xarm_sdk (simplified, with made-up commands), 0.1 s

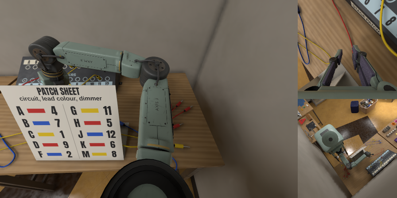R 630 410 919, 3 37 -93, 72 -65 -24, 29. Base. Head -2 47. Camera 236 -3 1313, 68 -2 -73, -4 -100 0
arm.set_servo_cartesian([629.8, 409.8, 919.5, -165.5, -16.4, 43.4])
arm.set_gripper_position(203)
base.move(0.0, 0.0, 0.0)
head.move(-2.0, 47.0)

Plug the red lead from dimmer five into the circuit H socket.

arm.set_servo_cartesian([633.0, 415.7, 915.5, -173.1, -17.7, 56.7])
